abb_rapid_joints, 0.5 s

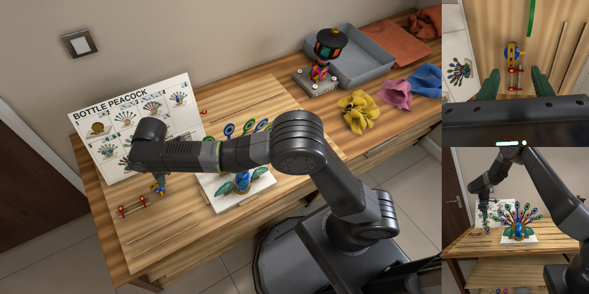R joints -54 50 53 3 71 136, 491 503 158, 2 11 -99, -99 -12 -4, 50. Torso joints 377. Base. Camera 62 513 944, 46 -27 -85, -48 -88 2
MoveAbsJ [-54.2,49.8,53.0,2.7,71.3,136.3], vmax, fine, tool0;
g_MoveTo 50.2;
Set_torso [376.6];
Set_base [0.0,0.0,0.0];

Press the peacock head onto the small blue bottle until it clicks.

MoveAbsJ [-54.7,55.8,44.7,0.0,79.5,145.0], vmax, fine, tool0;
Set_base [-0.2,0.1,0.0];
